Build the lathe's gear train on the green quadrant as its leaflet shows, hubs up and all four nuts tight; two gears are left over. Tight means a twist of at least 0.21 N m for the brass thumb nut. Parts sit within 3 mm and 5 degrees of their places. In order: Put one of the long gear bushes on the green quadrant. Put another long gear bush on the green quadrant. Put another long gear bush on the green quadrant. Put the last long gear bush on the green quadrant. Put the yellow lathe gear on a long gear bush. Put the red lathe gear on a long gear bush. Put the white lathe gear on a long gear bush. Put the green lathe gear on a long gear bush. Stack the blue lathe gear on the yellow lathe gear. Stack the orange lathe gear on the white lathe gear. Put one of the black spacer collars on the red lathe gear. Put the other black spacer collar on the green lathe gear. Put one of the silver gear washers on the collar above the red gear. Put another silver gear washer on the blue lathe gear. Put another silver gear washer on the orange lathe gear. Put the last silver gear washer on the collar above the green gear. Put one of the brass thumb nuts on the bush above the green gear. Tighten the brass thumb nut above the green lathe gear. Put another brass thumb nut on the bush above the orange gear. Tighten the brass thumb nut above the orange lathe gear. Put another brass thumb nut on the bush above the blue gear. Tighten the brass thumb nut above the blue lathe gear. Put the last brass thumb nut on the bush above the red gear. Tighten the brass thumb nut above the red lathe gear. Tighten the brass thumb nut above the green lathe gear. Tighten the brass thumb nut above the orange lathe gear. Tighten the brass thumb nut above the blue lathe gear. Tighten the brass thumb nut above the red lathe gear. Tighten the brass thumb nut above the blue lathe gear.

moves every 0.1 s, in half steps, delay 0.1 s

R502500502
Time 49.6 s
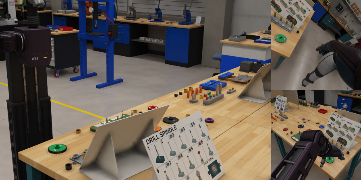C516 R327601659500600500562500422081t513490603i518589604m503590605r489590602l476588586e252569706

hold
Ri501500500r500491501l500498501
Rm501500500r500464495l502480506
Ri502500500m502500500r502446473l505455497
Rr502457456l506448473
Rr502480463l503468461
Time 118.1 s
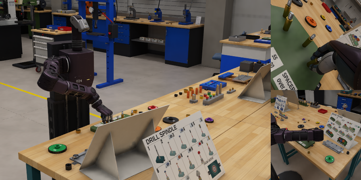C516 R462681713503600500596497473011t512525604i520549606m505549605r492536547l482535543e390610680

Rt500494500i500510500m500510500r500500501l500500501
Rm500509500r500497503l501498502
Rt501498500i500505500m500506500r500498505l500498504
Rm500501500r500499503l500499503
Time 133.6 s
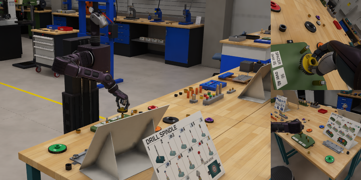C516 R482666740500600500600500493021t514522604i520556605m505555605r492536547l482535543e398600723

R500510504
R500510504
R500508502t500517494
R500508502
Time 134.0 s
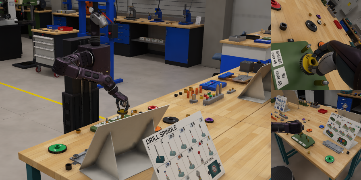C516 R482669740500600500600500493021t514522604i520556605m505555605r492536547l482535543e399601723

R500510502
R500510504
R502510502
R502508502
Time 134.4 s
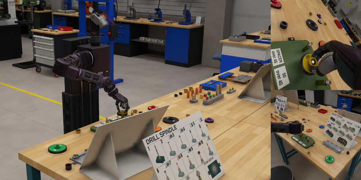C516 R482671740500600500600500493021t512522604i520556605m505555605r492536547l482535543e399603722

R500510502
R500510504
R500510502
R500508502
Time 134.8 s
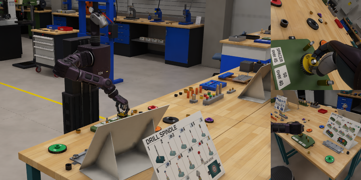C516 R482674740500600500600500493021t512522604i520556605m505555605r492536547l482535543e400604722

R500508504
R500510504
R500510502
R500510502
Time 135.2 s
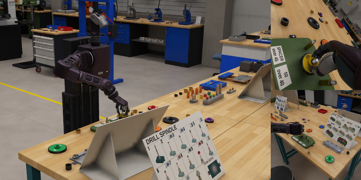C516 R482676740500600500600500493021t512522604i520556605m505555605r492536547l482535543e400605722

R500508502
R500508502
R500510502
R500510504
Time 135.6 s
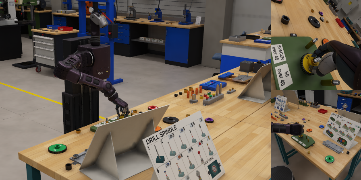C516 R482678740500600500600500493021t512522604i520556605m505555605r492536547l482535543e401606722

R500510504
R500508502
R500510502
R500508502
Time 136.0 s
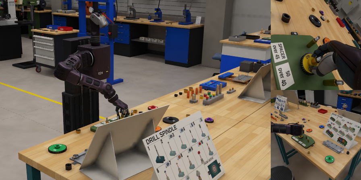C516 R482681740500600500600500493021t512522604i520556605m505555605r492536547l482535543e401608722

hold
Rt502518495i498492498
hold
hold
Rt501509498i500495499m500496499
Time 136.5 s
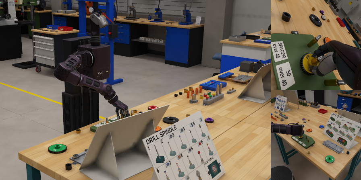C516 R482682740500600500600500493021t512522604i520556605m505555605r492536547l482535543e401608722

R500496502t500500499i501500500m500499500
Rt500498500i500502500m500502500
Rt500496500i500504500m500504500
Rt500494500i499506499m500507499r500500501l500500501
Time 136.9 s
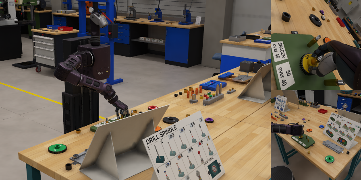C516 R482682740500600500600500493025t512520604i521558605m505557605r492536547l482535543e401608722

Ri500505500r500500503l500498504
Rt500498500m500504500r500499503l500499503
R502490502r500498506l501498504
R502476504l501499503
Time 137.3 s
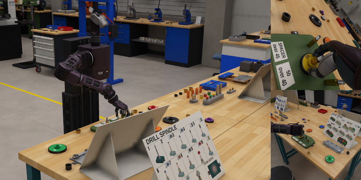C516 R482681740500600500600500493035t512515604i520564605m505563605r492536550l482534546e401608722

R500454504r500500503e488468501
R500432502r500500502
R508418510t500496501i500503500m500503500l500500501
R517416527l500500501
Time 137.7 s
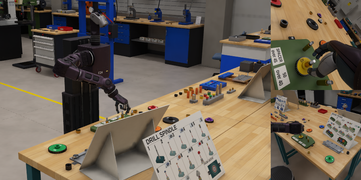C516 R482671740500600500600500493035t512516604i520564605m505563605r492535554l482533549e400603722

R532432550t500497500m500503500r500499501
R547462572
R558490587e596484501
R562504589e608490507
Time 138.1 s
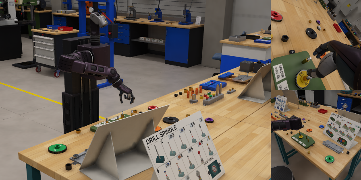C516 R489660751500600500600500493042t512512604i520566605m505567605r492534556l482533550e406597722

R562510589
R560510591
R558512591
R558512591
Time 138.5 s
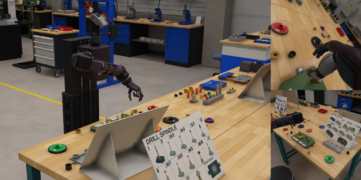C516 R502661769499600500600501493042t512512604i520566605m505567605r492534556l482533550e429596725

R560512591
R560512591e600510551
R558510591
R558512591
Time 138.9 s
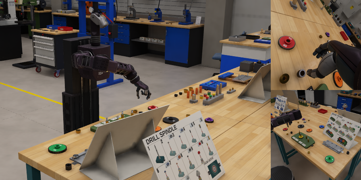C516 R514664787499600500600501493042t512512604i520566605m505567605r492534556l482533550e451599734

R556518589
R556526587
R548538574
R535552556500498498500
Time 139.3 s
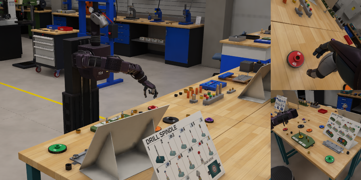C516 R526669805499600500600501493042t512512604i520566605m505567605r492534556l482533550e468603748

R520556535
R509548514
R502530504
R498514500
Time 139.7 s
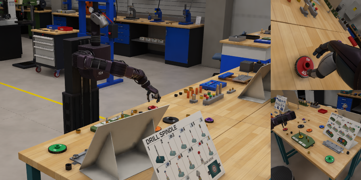C516 R530679811500600500600500494042t512512604i520566605m505567605r492534556l482533550e475611756

hold
hold
hold
R500514500t500503500i499499500m500499500
R500528500t501509499i499496499m500496499r500500499l500500499
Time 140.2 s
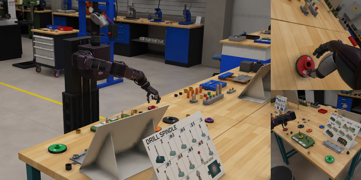C516 R530680811500600500600500494042t512512604i520566605m505567605r492534556l482533550e475613756

R500532502t500503500i500498500m500499500r499500500l500500501
R500526502t501509499i500495499m500496499r500500499l500500499
R498520502t500501500i500499500m500499500r500501500l500500501
R500514500t500508499i500496500m500496499r500501499l500500499
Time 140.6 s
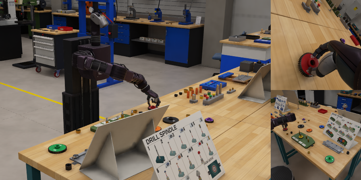C516 R530686811500600500600500494030t513520604i520562605m505563604r492534555l482533549e475617757

Rt499496501i500501501m500500501r500500501l500500501
hold
Rt500496501i500496500m500497501
Rt500498500i500495500m500495500
Ri500495500m500495500
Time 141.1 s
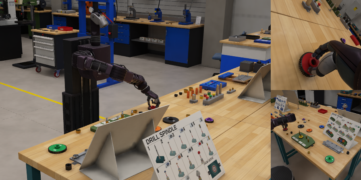C516 R530687811500600500600500494030t513518604i520560605m505561605r492534556l482533550e475618757

Ri500495500m500495500
Ri500495500m500495500
Ri500494500m500495500
R496504502t500503500i500498499m500499499
Rt501510498i499496498m500497498r500500498l501500498
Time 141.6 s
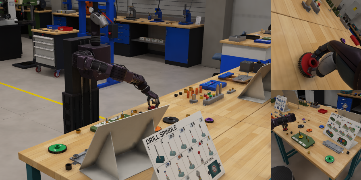C516 R530687811501600500600499494025t513517604i520555606m505555605r492534556l482533550e475618757

Rt501517496i499493497m499494497
Rt501517496i499491497m499492497r500500497
Ri499490497m500491497l501500498
Rr500500498
Rm500492497r500500498l500500498
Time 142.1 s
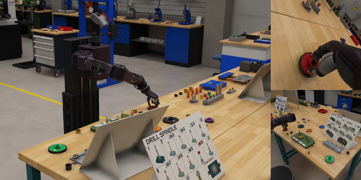C516 R530687811500600500600500494021t513520604i520554605m505554605r492534553l483533548e475618757

Rt501516496r500500498l500500498
hold
Rr500500498l500500498
R498498502
R498488502
R498474502r500501498l500501499
R500460500
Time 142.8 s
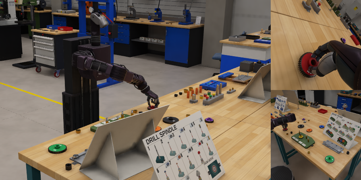C516 R530687811500600500600500494021t512520604i521554605m505554605r492533550l482533544e475618757

R496444492
R489424481
R478418461
R463426436i498491498r499501499l500501499
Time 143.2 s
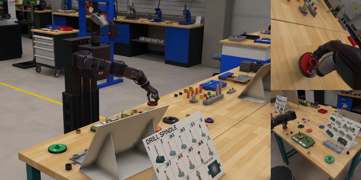C516 R529676809500600500600500494021t512520604i521554605m505554605r492534548l482534544e473610754

R454444418
R448464407
R447478403
R447482401e405474437
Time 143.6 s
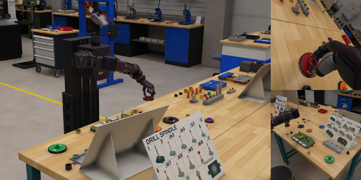C516 R521664793501600500600499494021t512520604i520554605m505554605r491535547l482535543e460600740

R447480401
R445480403
R445480403
R447482401498502502500
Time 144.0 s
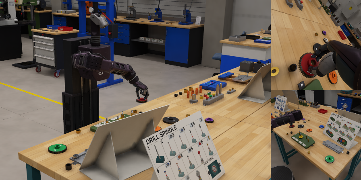C516 R510661772501600500600499494021t512520604i520554605m505554605r491535547l482535543e440596728

R450488407
R456498416e415494486
R465510436
R480520463
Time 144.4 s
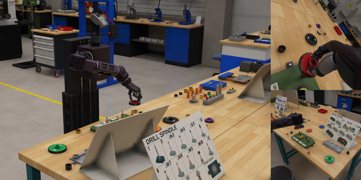C516 R499659753500600500600500493021t512520604i520554605m505554605r491535547l482535543e419595723

R491522486
hold
hold
hold
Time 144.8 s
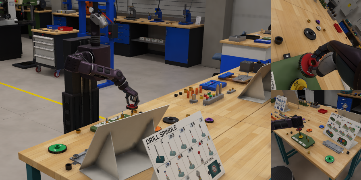C516 R496663747500600500600500493021t512520604i520554605m505554605r491535547l482535543e415597722

hold
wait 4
R500498504
R502502504502500500500
R502506504504500500500m500493498r500501500
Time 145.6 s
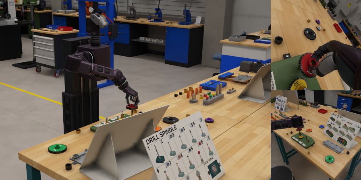C516 R496663748500600500600500493021t512520604i520554605m505554605r491535547l482535543e415597722

R502508502504500500500
R502508502
R502508502
R500508502
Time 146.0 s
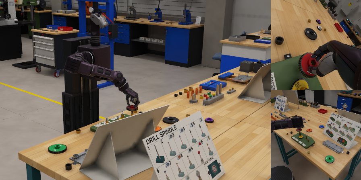C516 R497665748500600502600501493021t512520604i520554605m505554605r491536547l482535543e415598722

R500508502
R500508504
R500508504
R500510504
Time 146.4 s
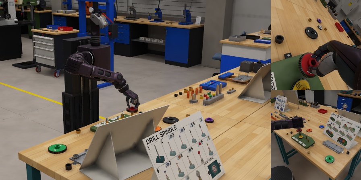C516 R497667747500600502600501493021t512520604i520554605m505554605r491536547l482535543e416600722

R500510502
R500508502
R500508504
R500508504
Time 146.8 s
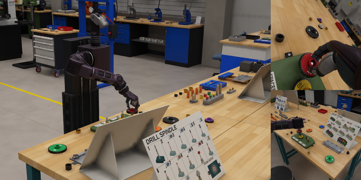C516 R497670747500600502600501493021t512520604i520554605m505554605r491536547l482535543e417602722

R500510504
R500510502
R500510502
R498508504
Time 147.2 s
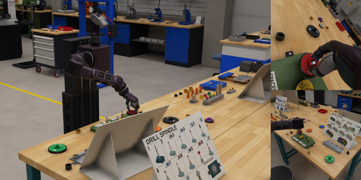C516 R497672747500600502600501493021t512520604i520554605m505554605r491536547l482535543e417603722

R498508504
R500508504
R500510504
R500510504
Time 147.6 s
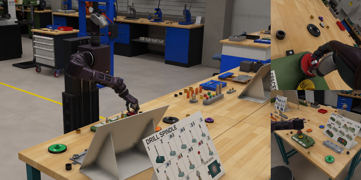C516 R497675747500600502600501493021t512520604i520554605m505554605r491536547l482535543e417604722

R500510504
R500508504t503517496
R500508504
R500508504
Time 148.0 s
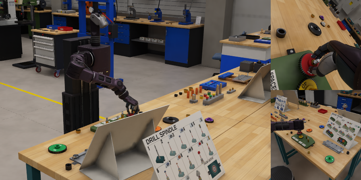C516 R497677747500600502600501493021t512520604i520554605m505554605r491536547l482535543e418606722

R500510504
R500510504
R500508504
R500508504
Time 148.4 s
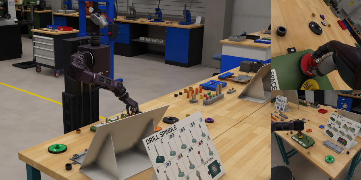C516 R497680747500600502600501493021t512520604i520554605m505554605r491536547l482535543e418608722

R500510504
R500508504
hold
hold
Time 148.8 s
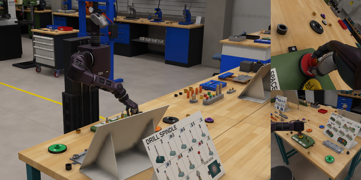C516 R497682747500600502600500493021t512520604i520554605m505554605r491536547l482535543e418609722

Rt502509498i499495498m500496498
R498496504t500499500i500499500m500499500
Rt500498500i500502500m500502500
Rt500496500i500504500m500504500
Rt500494500i500509500m500509500r500500501l500500501
R500498502t501496500i500508500m500509500r500499504l501498502
